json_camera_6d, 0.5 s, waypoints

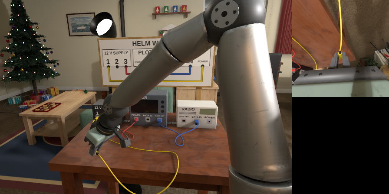R -182 191 660, -43 75 51, -51 27 -82, 12. Base. Camera 425, -3 -95 -30
{"arm": {"position": [-0.182, 0.191, 0.660], "rotation": [0.745, 0.611, -0.267, -0.512, 0.267, -0.816], "gripper": 0.012}, "base": [0.000, 0.000, 0.000]}

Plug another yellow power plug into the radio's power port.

{"arm": {"position": [-0.073, 0.157, 0.691], "rotation": [0.613, 0.641, -0.462, -0.724, 0.223, -0.653], "gripper": 0.000}, "base": [0.000, 0.000, 0.000]}
